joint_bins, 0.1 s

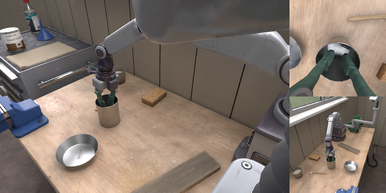R joints -17 74 48 3 52 14, 555 179 89, 8 7 -99, 2 -100 -7, 18. Camera 16 519 558, 57 -58 -58, -73 -68 -3

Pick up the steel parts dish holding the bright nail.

130 115 141 128 129 126 46
